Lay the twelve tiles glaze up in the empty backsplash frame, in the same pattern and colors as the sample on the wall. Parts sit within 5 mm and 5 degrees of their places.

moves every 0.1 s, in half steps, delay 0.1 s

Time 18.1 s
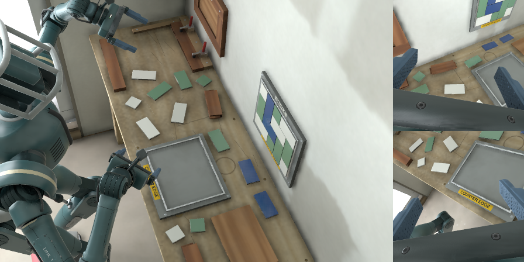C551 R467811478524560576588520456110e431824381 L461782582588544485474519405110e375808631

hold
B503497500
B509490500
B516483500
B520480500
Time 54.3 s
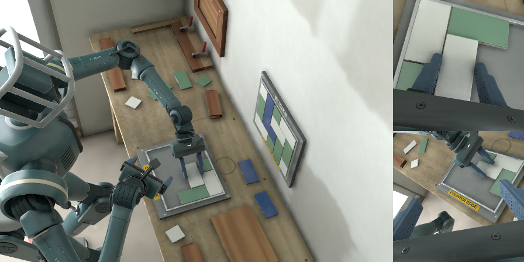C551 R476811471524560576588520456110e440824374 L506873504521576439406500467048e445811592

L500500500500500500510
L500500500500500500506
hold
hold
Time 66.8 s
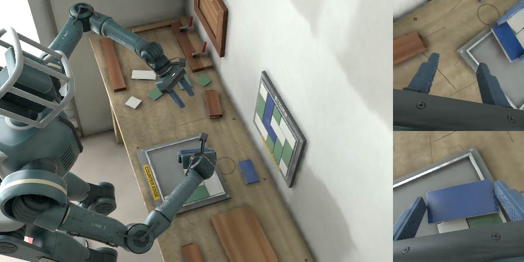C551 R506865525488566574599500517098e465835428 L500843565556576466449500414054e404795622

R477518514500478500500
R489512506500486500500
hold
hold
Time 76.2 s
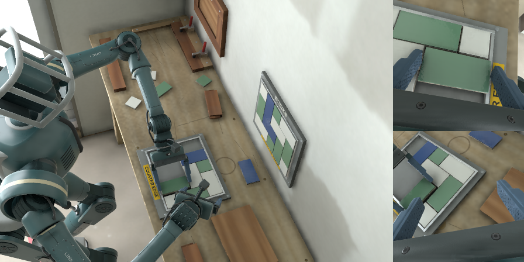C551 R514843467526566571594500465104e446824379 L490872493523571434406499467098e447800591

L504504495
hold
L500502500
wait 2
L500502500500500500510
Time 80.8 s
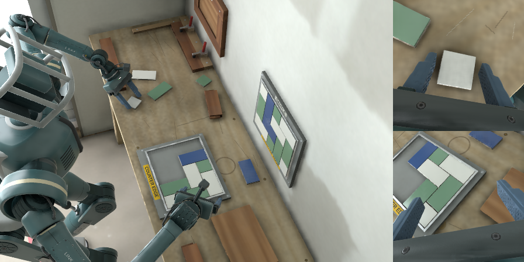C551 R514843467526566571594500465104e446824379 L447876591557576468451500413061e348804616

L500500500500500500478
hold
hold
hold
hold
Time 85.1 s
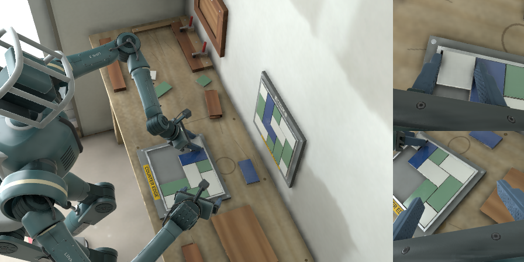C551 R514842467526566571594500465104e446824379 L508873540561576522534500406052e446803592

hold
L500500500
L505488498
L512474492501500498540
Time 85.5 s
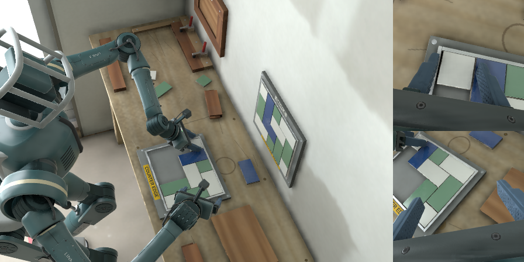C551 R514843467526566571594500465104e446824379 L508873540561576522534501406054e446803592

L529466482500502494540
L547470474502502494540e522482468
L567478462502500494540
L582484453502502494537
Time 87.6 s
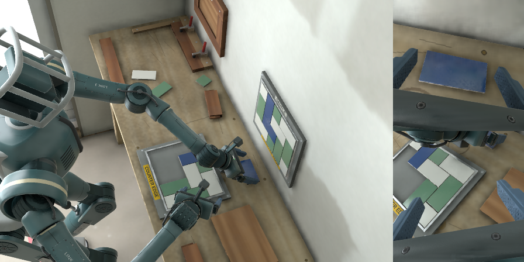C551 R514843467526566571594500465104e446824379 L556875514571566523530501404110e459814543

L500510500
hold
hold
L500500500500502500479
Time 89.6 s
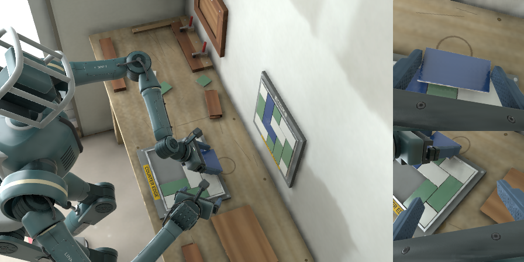C551 R514842467526565571594500466104e446824379 L520864515572566524531500405098e458801569

L401506505501498503500e494502519
L402510503501496503500e497510507
L412512503e498512506
L426516502500498500500e500514496
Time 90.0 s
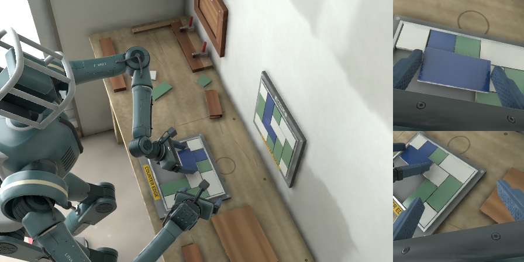C551 R514843467526566571594500465104e446825379 L499864516571566525532501405098e456802573

L448522501500498500500
L468522500e503506486
L485514500
hold
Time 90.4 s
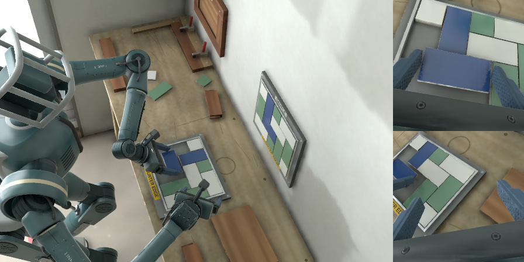C551 R514843467526566571594500466104e446825379 L487868517571566525534500406098e456804572

hold
hold
L513508494
L522516487502500501500
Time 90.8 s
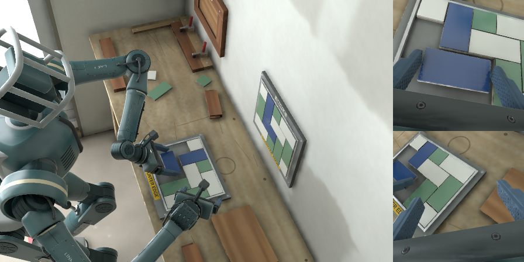C551 R514843467526566571594500465104e446825379 L487869516571566525534500406098e456804572

L520516489
L511512494
L508508497
L505506498
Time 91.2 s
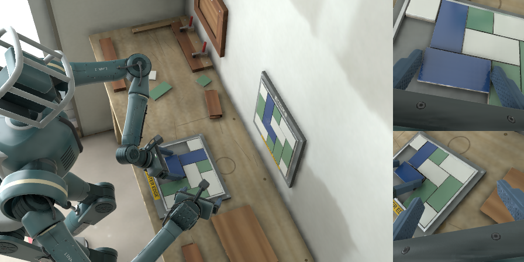C551 R514843467526566571594500465104e446825379 L491872515570566526534501406098e457806569

L503504499
hold
hold
L500500500500500500500
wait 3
L500500500500500500510
L500500500500500500506
hold
hold
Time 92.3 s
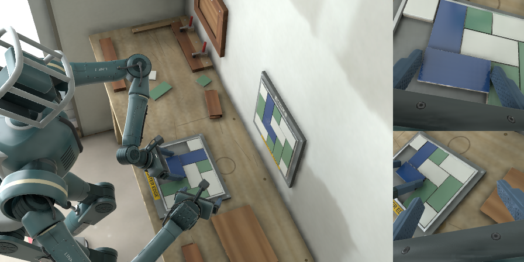C551 R514843467526566571594500465104e446825379 L491872514571566525533500406098e457806569

hold
hold
L499494502
L498482506501498503500
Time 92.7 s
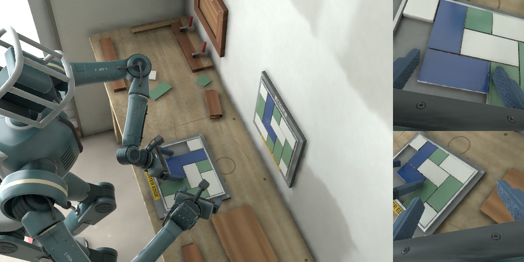C551 R514843467526566571594500465104e446825379 L491872514571566525533500406104e457806569

L497470518499496502466
L493466538499490502500
L488470558498488504500
L483478575496488505500
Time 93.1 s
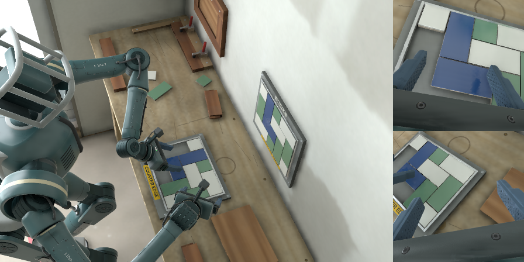C551 R514843467526566571594500466104e446825379 L490866520568567529538501408082e456803573

L479486589496486505500e464478574
L478494597498486506500
L479496599498488504500
L478500601498488504500
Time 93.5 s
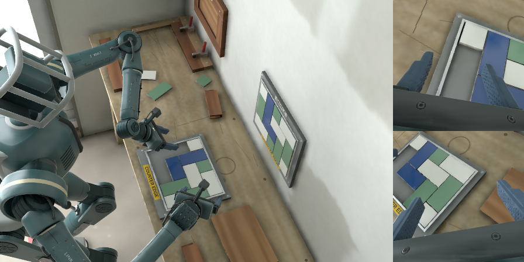C551 R514842467526565571594500466104e446825379 L485863539563571533546500411070e448798589

Re500502500 L478500603498486506500e429486579
L476500602498486506500e424484571
L477500601497486503500e417488568
L477500599497486503500
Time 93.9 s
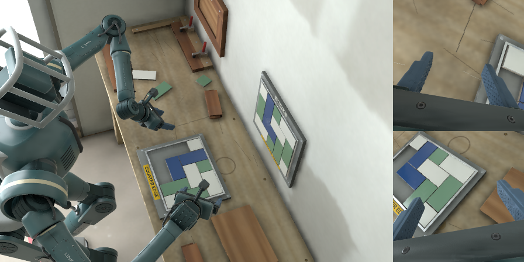C551 R514843467526565571594500466104e446825379 L480863562557573537555500416070e433796607

L477500601498488506500
L476502602498488506500
L477502601498486504500
L478504601498486504500
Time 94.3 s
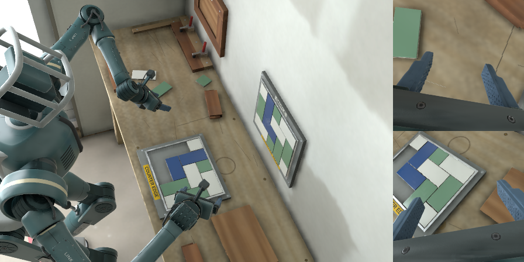C551 R514843467526566571594500466104e446825379 L475864583551576541563500422070e412796619

L480508598498488506500
L481516585496488505500
L484522567497488503500
L488528545498490504500
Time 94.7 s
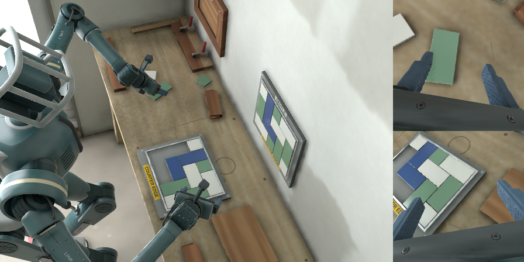C551 R514843467526566571594500466104e446825379 L471866603544578544570501428070e393798624

L493526527499492502500
L497516512
hold
hold
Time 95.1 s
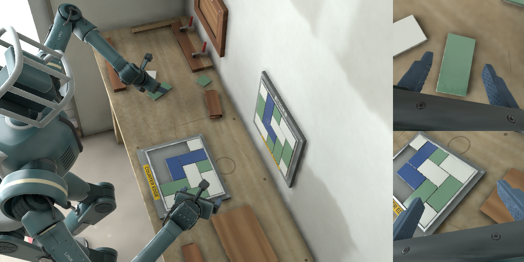C551 R514843467526566571594500465104e446825379 L470870608541579545573501432070e390799624

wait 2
L507512505500500500491
L513522512
L510526513
L506524507500502500500
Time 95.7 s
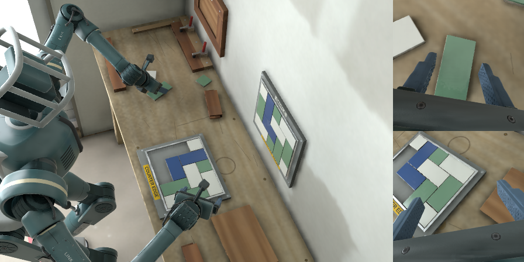C551 R514843467526566571594500465104e446825379 L471873610541579545573501432061e392799624

L503516503
L500508500
L500504500
hold
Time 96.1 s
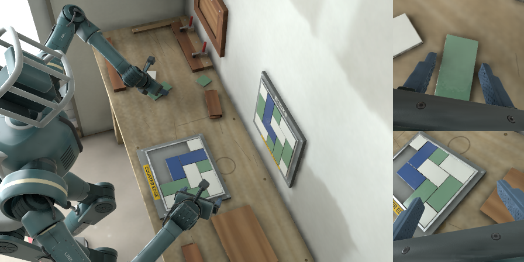C551 R514843467526566571594500465104e446825379 L472876610542579545572501431061e393800624

hold
L500500500500500500478
hold
hold
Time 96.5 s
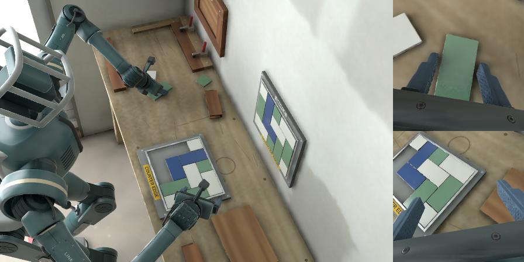C551 R514843467526566571594500465104e446825379 L472877610542579545572501431051e394800624

hold
L500496500
L500478494
L502460486500504500500
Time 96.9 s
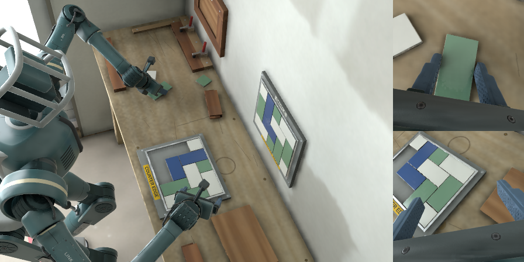C551 R514843467526566571594500465104e446825379 L472876610542579545572501431048e393800624

L506452468500510500500
L510454448500514500500
Re502500501 L515466426502514501500e539486494
L517478410502516501500e563484489
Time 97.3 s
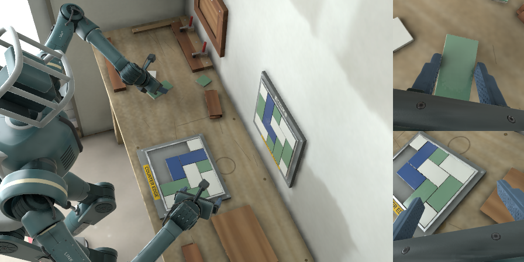C551 R514843468526566571594500466104e446825379 L473866601545579541567501426048e393798624

L518488402500516500500e577486481
L518494397500516500500
L519498393500516500500
L521502394499516502500
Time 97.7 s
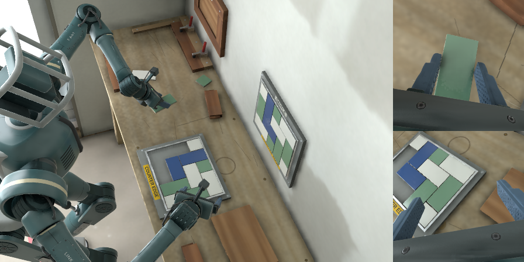C551 R514842467526566571594500465104e446825379 L477864580550579536557502418048e409795620

L521500394498516499500e592494449
L519500395498516499500
L519502395500516500500
L519506395500516500500
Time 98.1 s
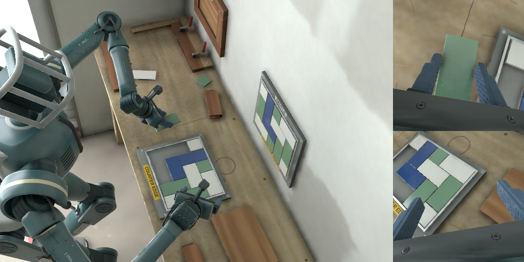C551 R514843467526566571594500465104e446825379 L482864557553579530547501412048e429795610

L517510405500516500500e567510436
L514514422498516499500e548508446
L511520446498514499500e532510463
L506522468500510500500
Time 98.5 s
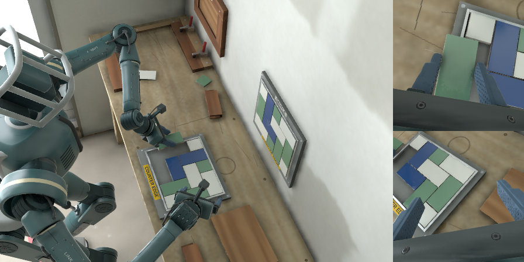C551 R514843467526566571594500465104e446824379 L485867538557579523537501407048e443797596

L504512484500506500500
hold
hold
hold
L514506497
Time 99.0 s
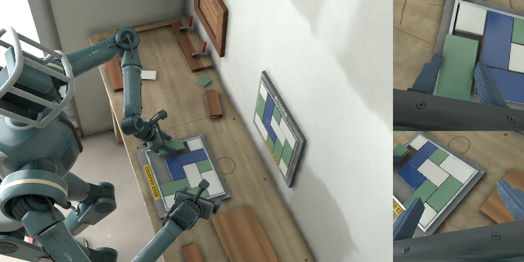C551 R514842468526566571594500465104e446825379 L486869535557579521533501406048e445799593

L526512495
L524514495
L512512496
L507510499
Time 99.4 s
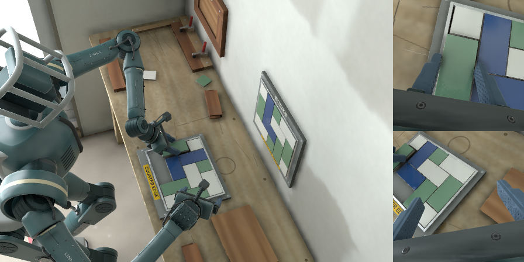C551 R514843467526566571594500465104e446825379 L490871534557579521533501406048e447800592

L504508500
hold
L500500500
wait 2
L500500500500500500510
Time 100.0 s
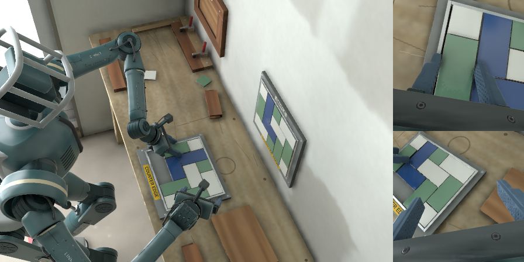C551 R514843467526566571594500465104e446825379 L491873534557579521533501406048e447801591

L500500500500500500506
hold
hold
L501492503
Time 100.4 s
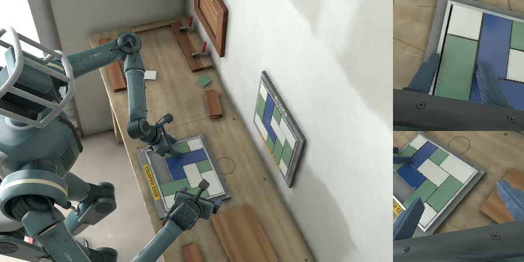C551 R514843467526566571594500465104e446825379 L491873534557579521533501406054e447801591

L503478510500498500500
L505466524501494498516
L511464543503490497500
Re500500500 L519470566503486497500e473476534
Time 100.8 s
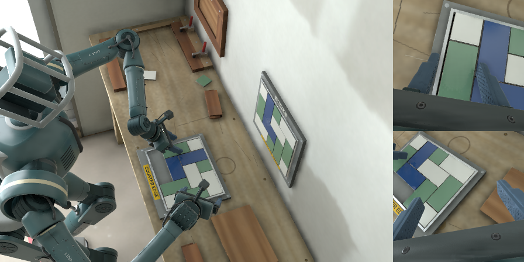C551 R514843467526566571594500465104e446825379 L491869536557579522535501406054e445799593

L524478585501486498500e460478544
L527486599501486498500e451486551
L530494607502486496500e451492547
L530498607503486497500
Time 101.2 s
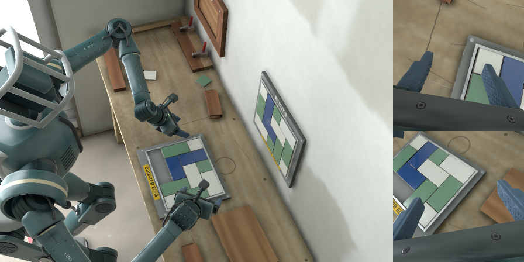C551 R514842467526565571594500466104e446825379 L496864554556578529545502411070e437795602

L530498612503486497500
L528498611502486496500
L529498609502486496500
L531498610502486496500e468498520
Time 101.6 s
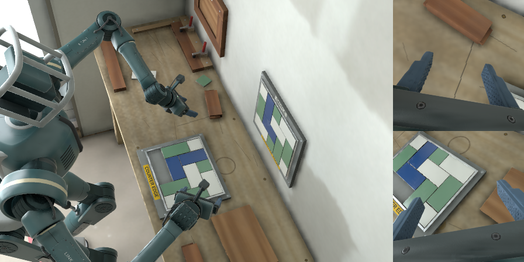C551 R514843467526566571594500465104e446824379 L503864577554576536554502416070e427795611

L530500607502488496500e474496515
L530500607503488497500e480500511
L528502611503486497500e489502506
L526510601502486496500
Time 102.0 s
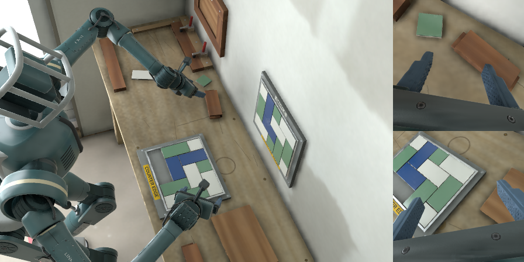C551 R514842467526565571594500465104e446825379 L509864601552574543562502421070e421795614

L524518590502486494500
L519526566503488497500
L513530542503490499500
L506524522501492498500
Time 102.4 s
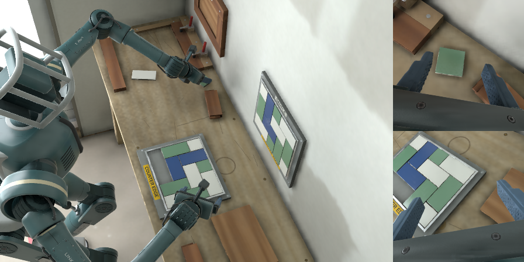C551 R514842468526566571594500465104e446825379 L514867621549572549569502428070e422797614

L503512510
hold
hold
hold
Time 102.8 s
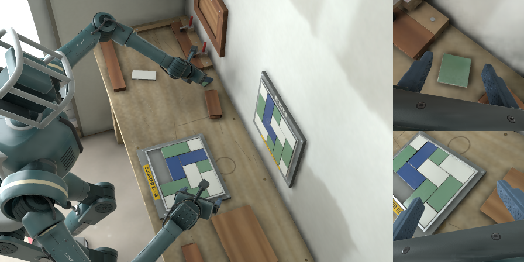C551 R514842467526566571594500465104e446825379 L515870624548571551572501430070e423799613

L501512503500500500491
L504524506
L504528506500502500500
L504522502
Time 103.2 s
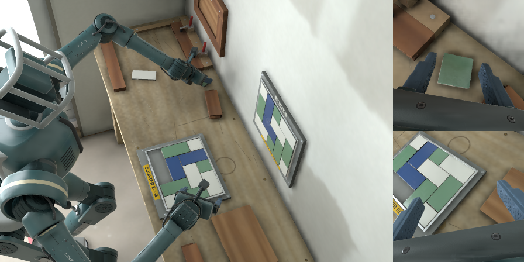C551 R514843467526566571594500465104e446825379 L516874625548571551572501430061e424800613

L502516501
hold
L500504500
L500502500500500500478
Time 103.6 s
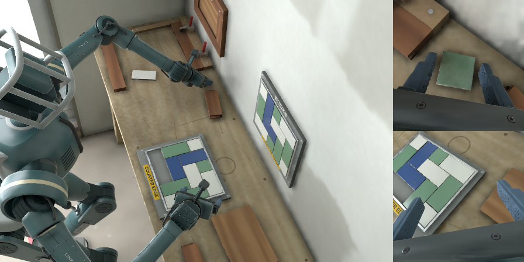C551 R514843467526566571594500465104e446825379 L516877625549571551571501430061e425802612

hold
hold
hold
hold
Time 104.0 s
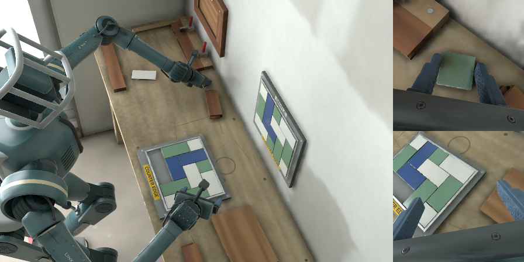C551 R514843467526566571594500465104e446825379 L516877625549571551571501430048e425802612

hold
L498496499
L498476495
L494454487500502500500e490472509
L489444468500506500500
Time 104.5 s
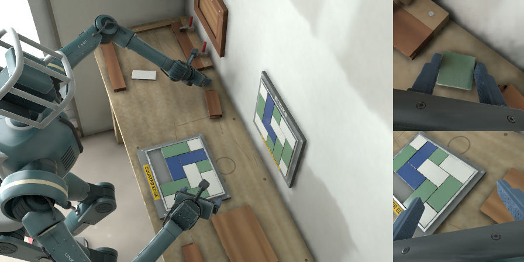C551 R514843468526566571594500465104e446825379 L516874624549571550571501430048e424801613

L484448450500508500500
L477462428500510500500
L473476411500510500500
L468488403500510500500
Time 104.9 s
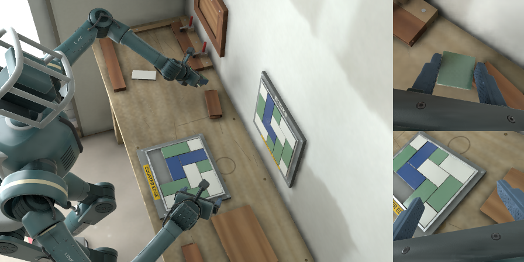C551 R514843467526566571594500466104e446825379 L512864611552571547566501425048e420796615

L467494396500510500500e511492494
L467500396500510500500e522494487
L467502396500510500500e528498483
L467502396499510502500e532502480
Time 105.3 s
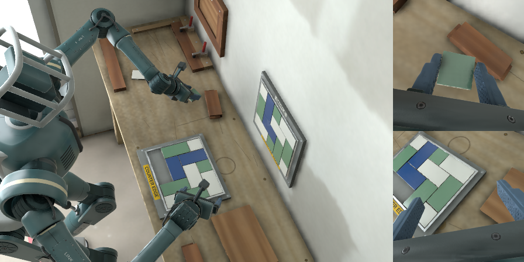C551 R514842467526566571594500465104e446824379 L505862589556571543561501420048e422795614

L467502396499510502500e538500475
L469500397500510500500
L467500396500510500500
L466502393500510500500
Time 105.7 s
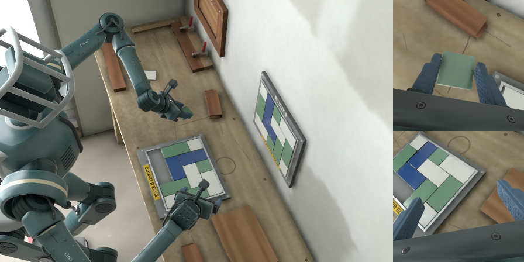C551 R514842467526566571594500465104e446825379 L497862567559571539554501416048e431795608

L467502396500510500500e557504443
L467502396500510500500
L467500396500510500500
L467500396500510500500
